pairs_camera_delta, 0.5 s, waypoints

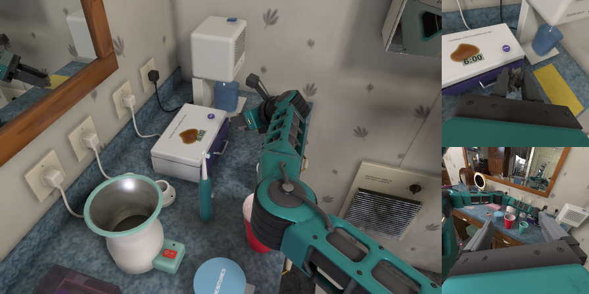R 501 -109 475, -99 17 2, -14 -88 45, 94. L 54 -78 846, -48 4 88, 79 -41 45, 29. Camera 630, 0 -74 -67

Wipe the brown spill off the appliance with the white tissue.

L: position x=-112 y=-9 z=-4 rotation rx=+0.0 ry=-0.4 rz=-0.3 grip=-6
